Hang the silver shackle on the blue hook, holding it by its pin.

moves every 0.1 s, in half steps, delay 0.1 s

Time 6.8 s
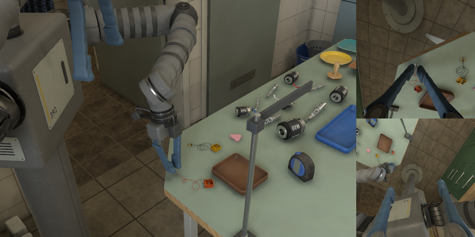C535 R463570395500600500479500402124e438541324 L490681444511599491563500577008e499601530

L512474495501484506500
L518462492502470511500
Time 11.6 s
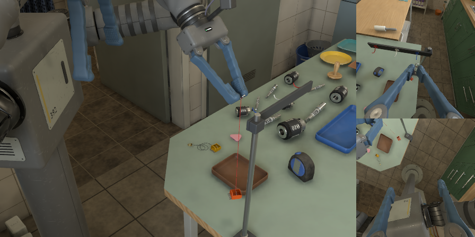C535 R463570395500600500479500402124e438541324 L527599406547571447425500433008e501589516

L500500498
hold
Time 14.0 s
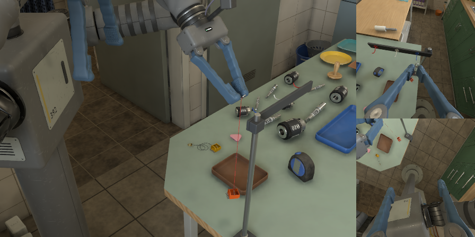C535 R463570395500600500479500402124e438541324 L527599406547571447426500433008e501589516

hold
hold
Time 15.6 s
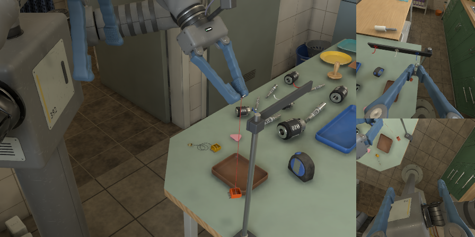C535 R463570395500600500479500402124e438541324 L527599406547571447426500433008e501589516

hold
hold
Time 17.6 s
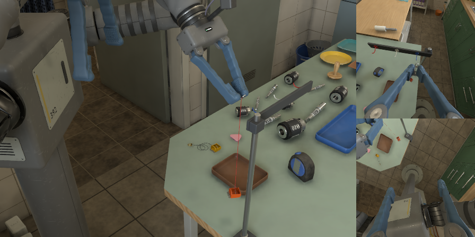C535 R463570395500600500479500402124e438541324 L527599406547571447426500433008e501589516

hold
hold
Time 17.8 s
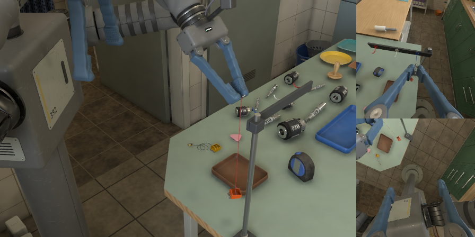C535 R463570395500600500479500402124e438541324 L527599406547571447426500433008e501589516

hold
hold
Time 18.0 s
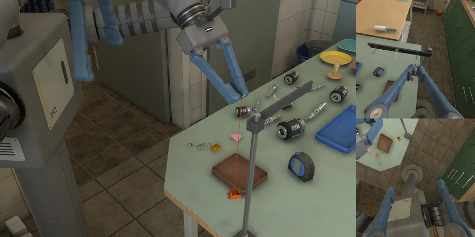C535 R463570395500600500479500402124e438541324 L527599406547571447426500433008e501589516

hold
hold
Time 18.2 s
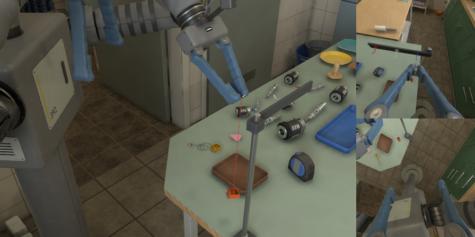C535 R463570395500600500479500402124e438541324 L527599406547571447426500433008e501589516

hold
hold
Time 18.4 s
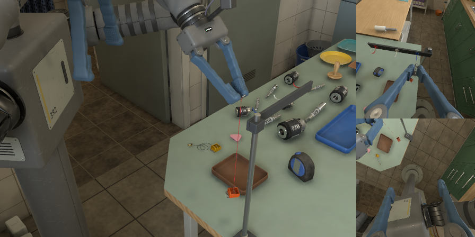C535 R463570395500600500479500402124e438541324 L527599406547571447426500433008e501589516

hold
hold
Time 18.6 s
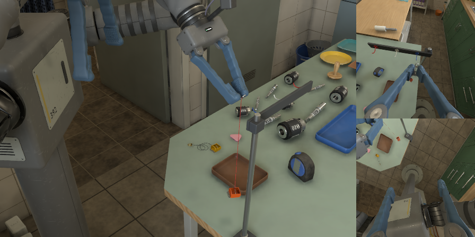C535 R463570395500600500479500402124e438541324 L527599406547571447426500433008e501589516

hold
hold
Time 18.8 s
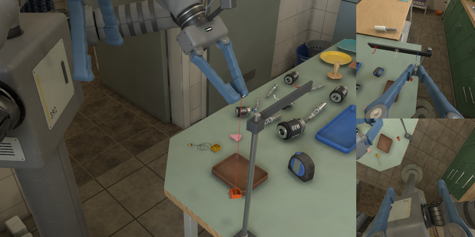C535 R463570395500600500479500402124e438541324 L527599406547571447426500433008e501589516

hold
hold
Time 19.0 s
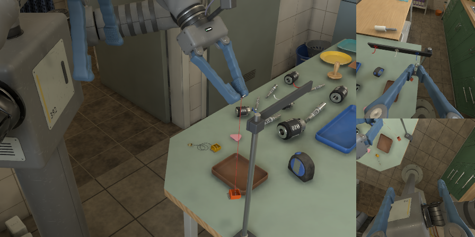C535 R463570395500600500479500402124e438541324 L527599406547571447426500433008e501589516

hold
hold
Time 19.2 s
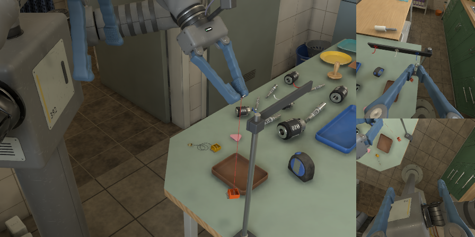C535 R463570395500600500479500402124e438541324 L527599406547571447426500433008e501589516

hold
hold
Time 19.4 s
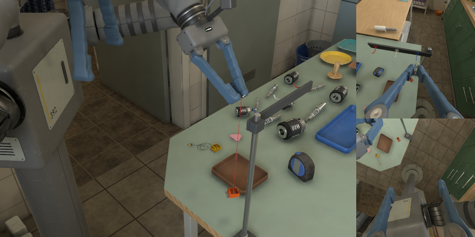C535 R463570395500600500479500402124e438541324 L527599406547571447426500433008e501589516

hold
hold
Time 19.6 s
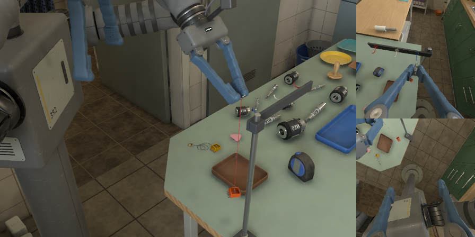C535 R463570395500600500479500402124e438541324 L527599406547571447426500433008e501589516

hold
hold
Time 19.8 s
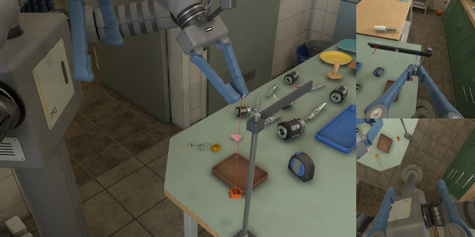C535 R463570395500600500479500402124e438541324 L527599406547571447426500433008e501589516

hold
hold
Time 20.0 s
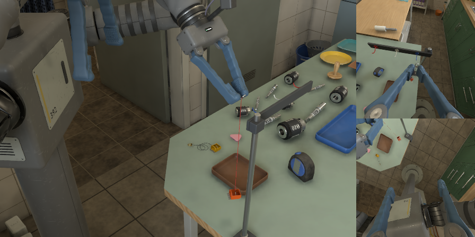C535 R463570395500600500479500402124e438541324 L527599406547571447426500433008e501589516

hold
hold
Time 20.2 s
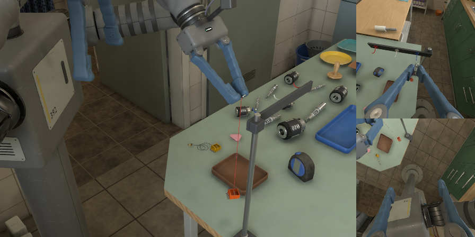C535 R463570395500600500479500402124e438541324 L527599406547571447426500433008e501589516

L505502495
L513506491
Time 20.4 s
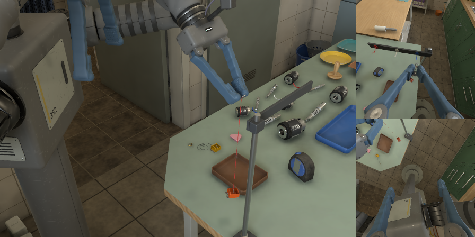C535 R463570395500600500479500402124e438541324 L527599406547571447426500433008e501589516

L515508487
L513508487
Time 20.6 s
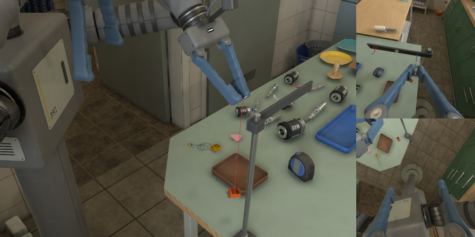C535 R463570395500600500479500402124e438541324 L528600405547571447426500433008e501589515

L513510489
L511512488
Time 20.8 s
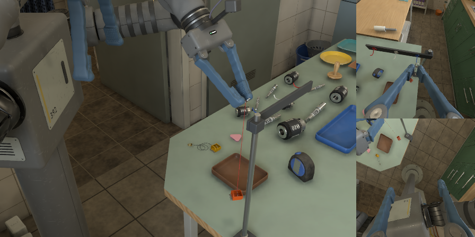C535 R463570395500600500479500402124e438541324 L529601404547571447426500433008e502590514

L511516488
L509520488
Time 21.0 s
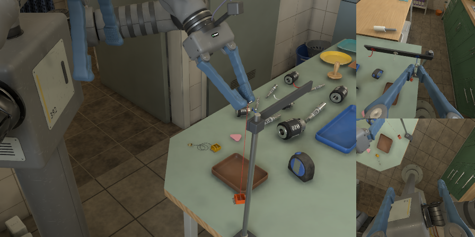C535 R463570395500600500479500402124e438541324 L530602403547571447426500433008e502590513

L509520490
L509518490
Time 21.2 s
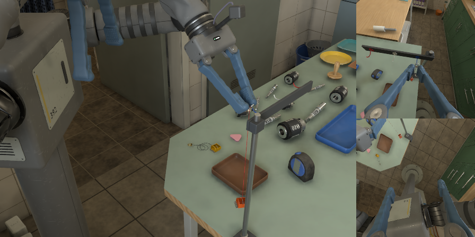C535 R463570395500600500479500402124e438541324 L531603402547571447426500433008e502591513

L508512492
L506506493
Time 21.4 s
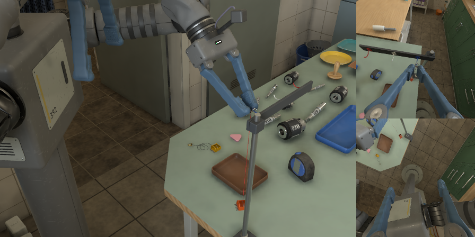C535 R463570395500600500479500402124e438541324 L532605401547571447426500433008e502592512

hold
L502500499
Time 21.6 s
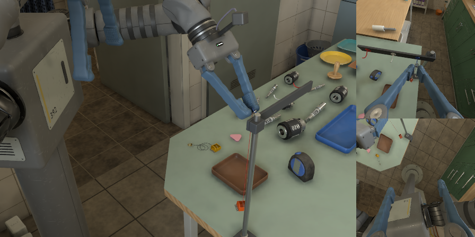C535 R463570395500600500479500402124e438541324 L532605401547571447426500433008e502593512

hold
hold
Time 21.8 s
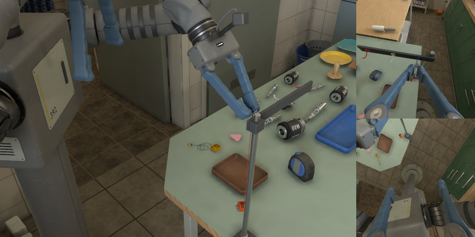C535 R463570395500600500479500402124e438541324 L532605401547571447426500433008e502593511

hold
hold
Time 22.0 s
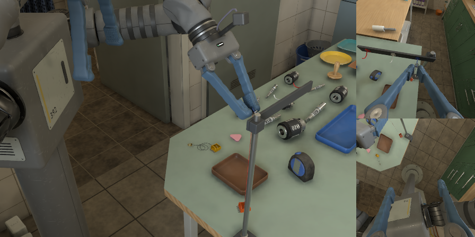C535 R463570395500600500479500402124e438541324 L533605401547571447426500433008e502593511

hold
hold
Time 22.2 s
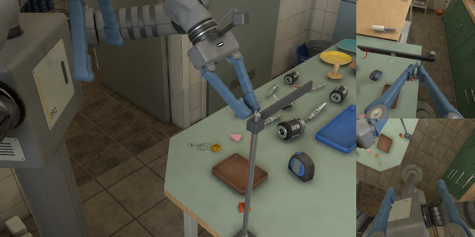C535 R463570395500600500479500402124e438541324 L533605401547571447426500433008e502593511

hold
hold
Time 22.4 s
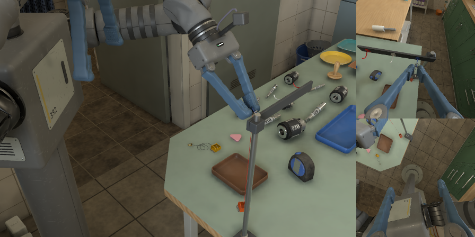C535 R463570395500600500479500402124e438541324 L533605401547571447426500433008e502593511

hold
hold
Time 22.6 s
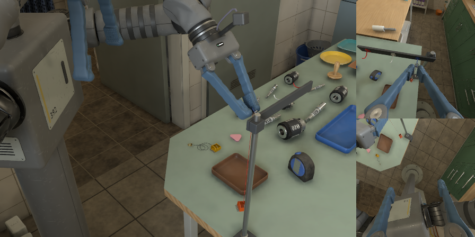C535 R463570395500600500479500402124e438541324 L533605401547571447426500433008e502593511

hold
hold
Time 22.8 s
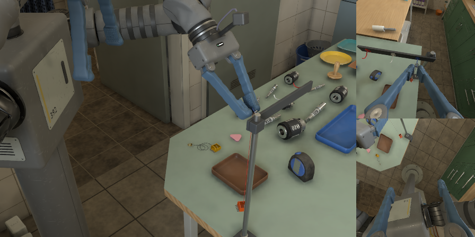C535 R463570395500600500479500402124e438541324 L533605401547571447426500433008e502593511

hold
hold
